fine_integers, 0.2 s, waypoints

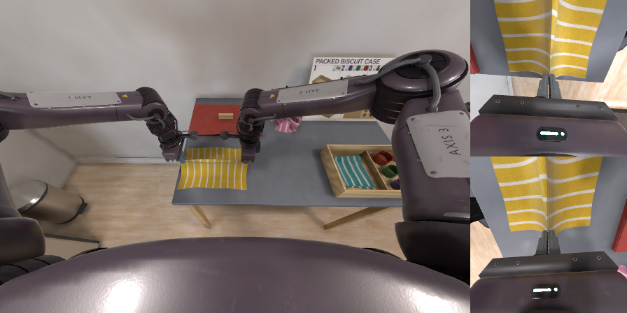R 480 -42 67, 0 4 -100, 100 -2 0, 2. L 483 223 67, 0 -4 -100, -100 2 0, 2. Base. Head 0 56. Camera 128 1 624, 55 0 -83, 0 -100 0
48034,-4166,6712,-22206,-21836,-454,233,48347,22326,6667,21857,-22220,462,234,0,0,0,5,9782

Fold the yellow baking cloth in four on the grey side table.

48166,-4484,9604,-22061,-21982,-432,308,48150,22043,9480,22022,-22045,315,308,0,-5,2,1,9780
